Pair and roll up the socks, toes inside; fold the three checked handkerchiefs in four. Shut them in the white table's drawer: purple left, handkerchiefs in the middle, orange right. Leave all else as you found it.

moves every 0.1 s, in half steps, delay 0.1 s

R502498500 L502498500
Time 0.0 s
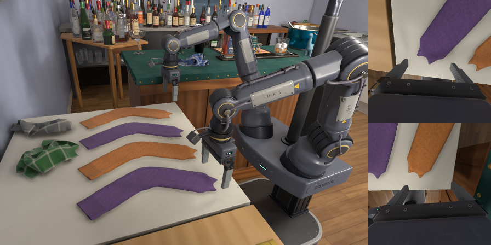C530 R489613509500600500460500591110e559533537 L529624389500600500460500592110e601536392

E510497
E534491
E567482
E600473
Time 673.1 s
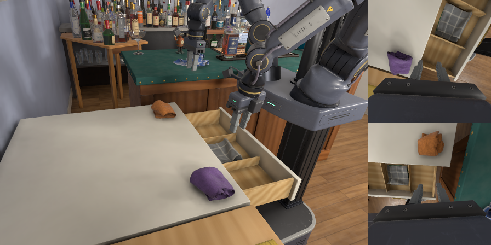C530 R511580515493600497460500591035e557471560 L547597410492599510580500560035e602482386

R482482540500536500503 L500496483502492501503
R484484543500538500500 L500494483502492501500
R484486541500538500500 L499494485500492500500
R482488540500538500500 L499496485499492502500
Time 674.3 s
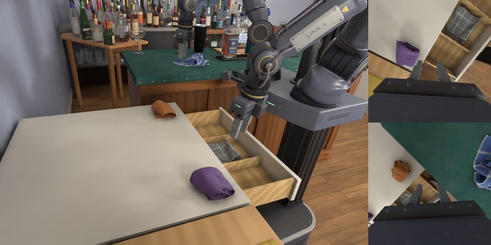C530 R501575541494600503541500591038e563469561 L544595400489599510571500571038e606482384

R492496538500536500500 L496496483500494500500
R497496525500522500500 L499498491
hold
hold
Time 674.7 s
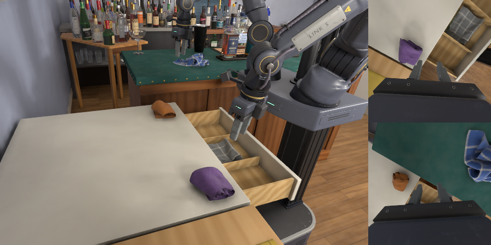C530 R499574546494600504556500583038e564469561 L544595397489599510569500573038e607483383

hold
hold
hold
R503500499
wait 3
R497498518500516500500 L498498493502498501500
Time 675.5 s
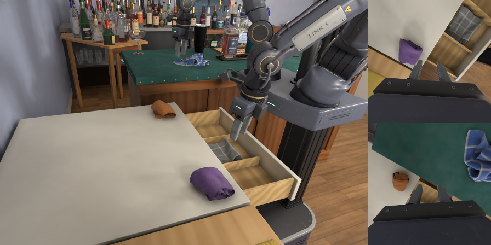C530 R499574546494600504556500583038e564469561 L544594397489599510569500573038e607483383

R495496535500532500500 L497496486502494501500
R495496541500538500500 L496496483499494502500
R495496541500538500500 L498496484499494502500
R495498541500536500500 L497498486502494501500
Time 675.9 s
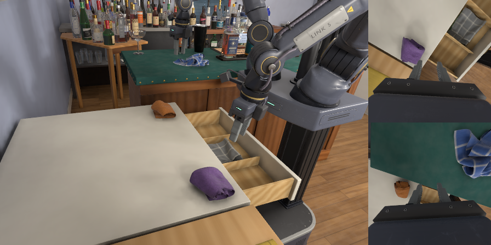C530 R498574553496600505573500568038e563469561 L542594394488599510566501575038e607483383

R495498541502536501500 L498498489502494501500
R496496539502538501500e498506510 L497498490500494500500
R498496540500538500500 L497496490500494500500
R497498542500538500500 L498496493499494502500
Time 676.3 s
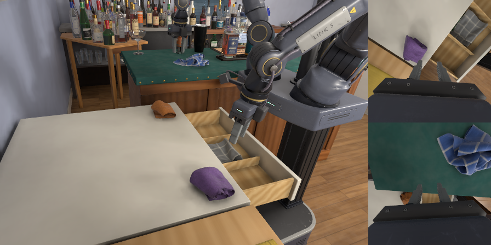C530 R497574561497600506589500545038e563470562 L542594392487599510563500578038e608483382

R497498537500536500500 L500498494499496502500
R497498535499536502500 L501498496502496501500
R499500536499538502500 L501498496502496501500
R498502538500538500500
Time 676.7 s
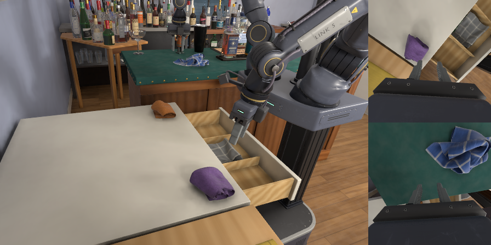C530 R496574570499600506598500519038e562471563 L541593391486598511560500580038e608483382

R499504536500536500500 L502500501
R501506537502538501500
R501510537502538501500
R502512535500536500500
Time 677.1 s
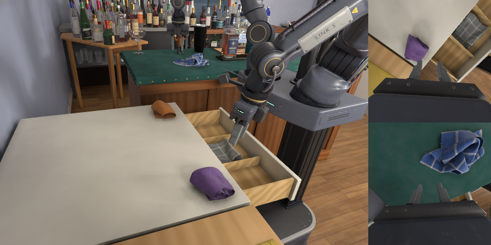C530 R495575579501600507599500487038e559473565 L541594391486598510560500580038e608483382

R502516535500536500500
R502518535500536500500
R504520534500538500500
R506522534500538500500
